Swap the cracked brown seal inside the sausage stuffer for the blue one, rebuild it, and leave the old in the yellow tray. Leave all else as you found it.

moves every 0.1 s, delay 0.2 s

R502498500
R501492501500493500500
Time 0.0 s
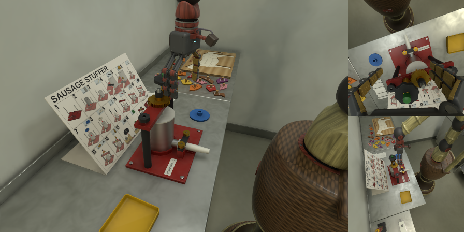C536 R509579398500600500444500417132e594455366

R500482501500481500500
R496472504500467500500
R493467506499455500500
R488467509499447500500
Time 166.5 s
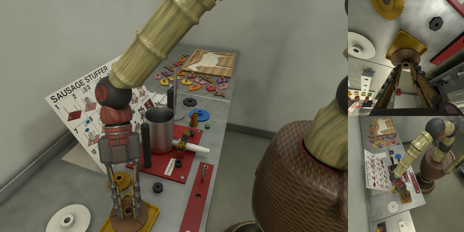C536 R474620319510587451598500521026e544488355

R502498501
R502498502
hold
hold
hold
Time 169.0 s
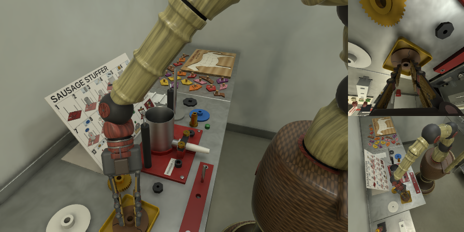C536 R474631320511587451598500521026e539494355

hold
hold
hold
hold
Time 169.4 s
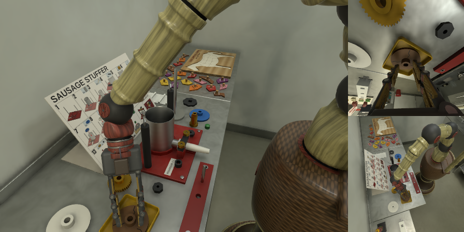C536 R474631320511587451598500521045e539494355

R502496501
R502487501
R503474501
R505459503500501500500
R510451509
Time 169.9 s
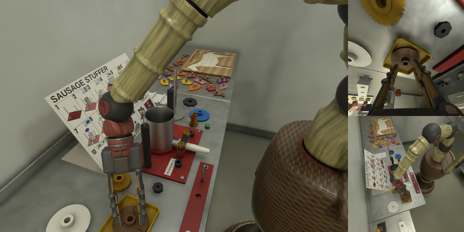C536 R474627320510587451598500520045e542491355

R516450518500502500500
R523457528500502500500
R530468536500502499500
R533478541500502499500
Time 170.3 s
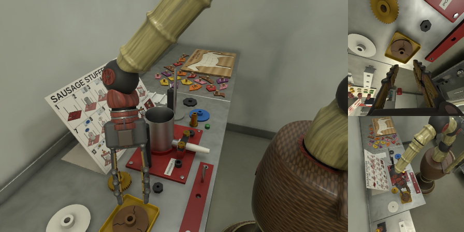C536 R479610325509587451598500518045e550482357

R535488543500502499500
R535493545500502499500
R535496546500502499500
R535497546500502499500
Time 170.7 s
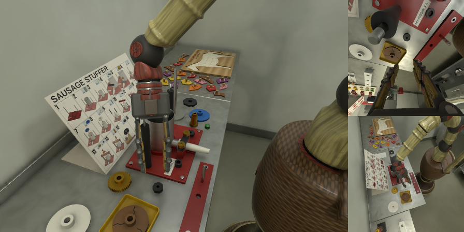C536 R493602343507587450599500514045e566472366

R534498547500502499500
R533499548501502499500
R531499550501503500500
R529500550501503500500
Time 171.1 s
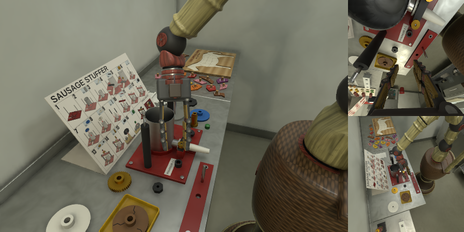C536 R506601363505586450599500511045e574469373

R527500551500503499500
R524501552500502499500
R521502554501502499500
R519503555501503499500
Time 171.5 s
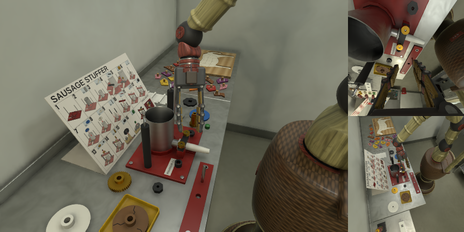C536 R516602380503586449600500506045e579468378

R518503555501503499500
R516504556501503500500
R515505556501502500500
R513507556501502500500
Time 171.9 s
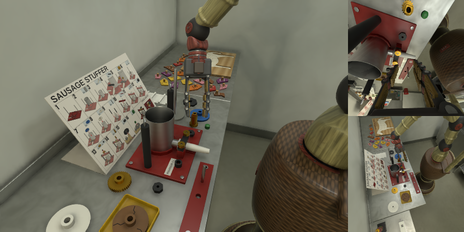C536 R524603405501586449600500502045e581471391

R512509556501502499500
R511511555501503499500
R512514554
R512519551501502500500
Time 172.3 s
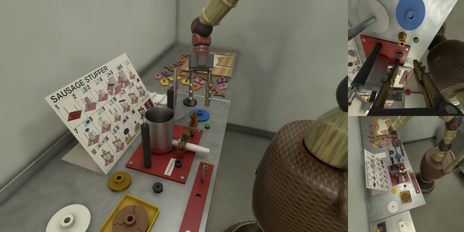C536 R528606425500586450600500499045e580475400

R512527546501502500500
R510532536501502500500
R507532521
R503526508501501500500
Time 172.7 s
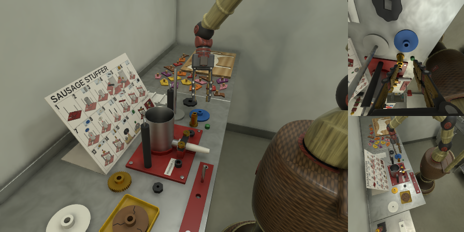C536 R532615445498586449600499496045e579483414

R501514500
R501504498
hold
hold
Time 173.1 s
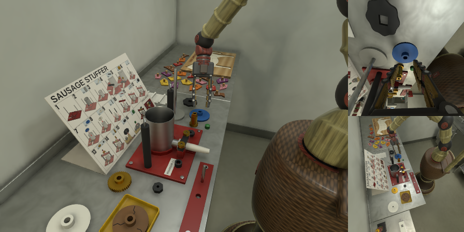C536 R533624449498586450600499494045e577491421

hold
hold
R500499499
R499499497
hold
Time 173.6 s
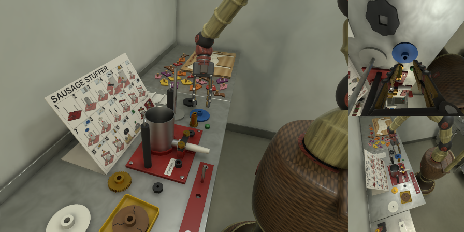C536 R533624449498587450600499494045e577491421

R500499498
hold
hold
R500507499
R499516499500500501500
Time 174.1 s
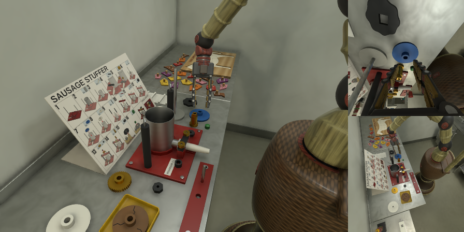C536 R533624449498587450600499494045e577491421

R499521498
R500518499
R501510499
hold
